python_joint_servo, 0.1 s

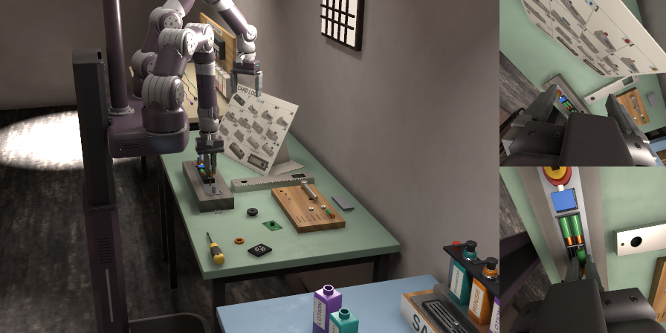R joints -56 40 40 94 -1 6 -33, 246 87 88, 0 0 -100, 100 0 0, 13. L joints 15 26 6 107 0 41 32, 433 289 314, -1 -1 -100, 73 -68 0, 94. Torso joints 858. Base. Camera -133 -1947 938, 23 90 -38, 97 -25 0
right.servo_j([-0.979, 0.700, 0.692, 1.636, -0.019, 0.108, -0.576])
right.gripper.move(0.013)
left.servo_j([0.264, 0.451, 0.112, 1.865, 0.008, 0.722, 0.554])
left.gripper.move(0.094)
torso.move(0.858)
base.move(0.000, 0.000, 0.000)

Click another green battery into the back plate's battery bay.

right.servo_j([-0.980, 0.712, 0.696, 1.629, -0.023, 0.098, -0.571])
right.gripper.move(0.000)
